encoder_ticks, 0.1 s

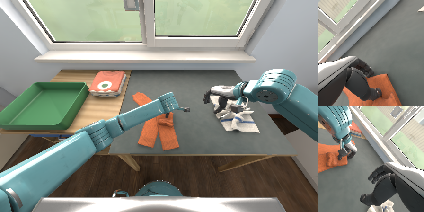R joints 46 59 -34 129 55 -78 31, 470 -239 913, 0 0 -100, 93 38 0, 46, tips 15 16 125, 21 77 125, 4 78 125. L joints 57 0 -67 82 10 -90 70, 533 -41 778, -3 0 -100, -100 -9 3, 46, tips 15 -16 124, 21 -77 125, 4 -78 125. Torso joints 244. Base. Head 0 52. Camera 169 0 1292, 62 0 -78, 0 -100 0
2574,2721,1667,3521,2675,1158,2400,46,15,16,125,21,77,125,4,78,125,2702,2052,1284,2985,2163,1029,2849,46,15,-16,124,21,-77,125,4,-78,125,244,0,0,2048,2048,2635

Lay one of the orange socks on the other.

2574,2721,1667,3521,2674,1158,2401,46,15,16,124,21,78,126,4,78,125,2700,2053,1283,2992,2161,1025,2851,43,15,-19,124,21,-74,125,4,-75,125,244,0,0,2048,2050,2635
